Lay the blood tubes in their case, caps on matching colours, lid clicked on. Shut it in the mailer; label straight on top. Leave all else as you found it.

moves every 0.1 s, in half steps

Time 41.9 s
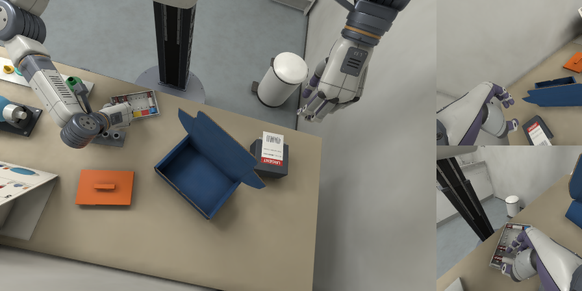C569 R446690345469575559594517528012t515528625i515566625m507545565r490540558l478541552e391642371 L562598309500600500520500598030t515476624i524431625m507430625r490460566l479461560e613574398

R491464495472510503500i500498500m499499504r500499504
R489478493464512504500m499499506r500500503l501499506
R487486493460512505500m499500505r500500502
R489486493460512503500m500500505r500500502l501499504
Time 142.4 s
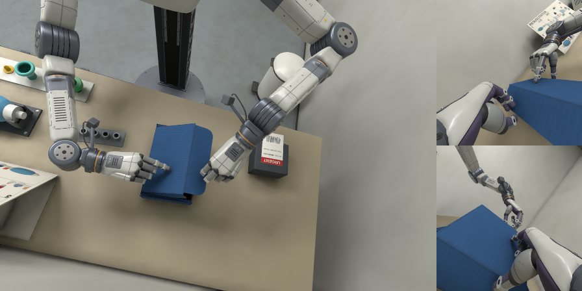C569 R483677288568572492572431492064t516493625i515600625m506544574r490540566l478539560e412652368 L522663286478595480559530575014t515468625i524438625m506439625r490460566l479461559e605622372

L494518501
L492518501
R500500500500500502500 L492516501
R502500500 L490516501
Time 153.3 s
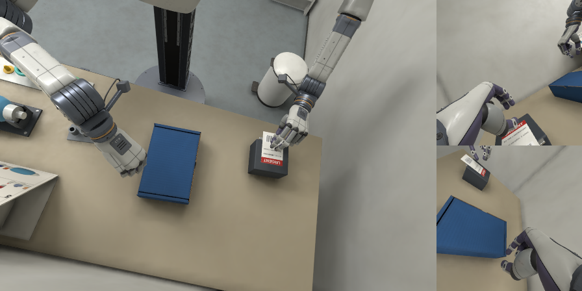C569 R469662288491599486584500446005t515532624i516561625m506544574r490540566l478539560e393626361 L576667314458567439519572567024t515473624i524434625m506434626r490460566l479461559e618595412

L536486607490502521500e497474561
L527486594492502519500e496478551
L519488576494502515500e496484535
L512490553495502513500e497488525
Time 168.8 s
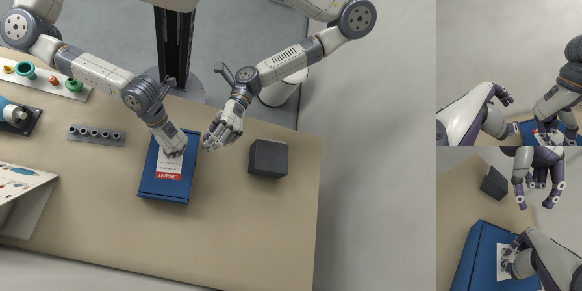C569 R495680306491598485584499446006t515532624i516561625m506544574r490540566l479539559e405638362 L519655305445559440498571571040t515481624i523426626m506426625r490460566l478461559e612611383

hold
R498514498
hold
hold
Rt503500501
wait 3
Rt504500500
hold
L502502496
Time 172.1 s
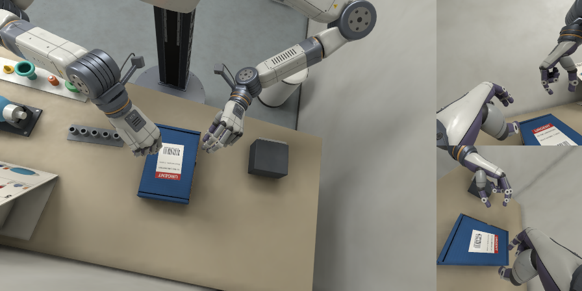C569 R477653299491598485584500446025t515519624i515574626m506544574r490540566l479539559e393623360 L519655304445559440498570571040t515481624i523426626m506426625r490460566l478461559e612611383

hold
hold
hold
hold
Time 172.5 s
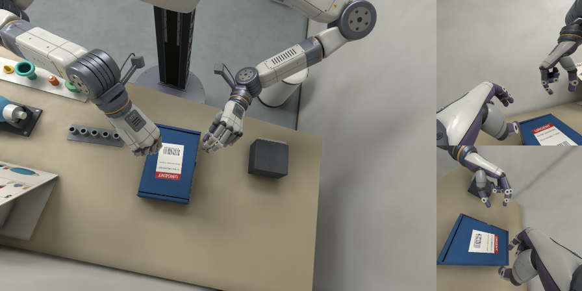C569 R477653299491598485584500446025t515519624i515574626m506544574r490540566l479539559e393623360 L519655304445559440498570571040t515481624i523426626m506426625r490460566l478461559e612611383

done
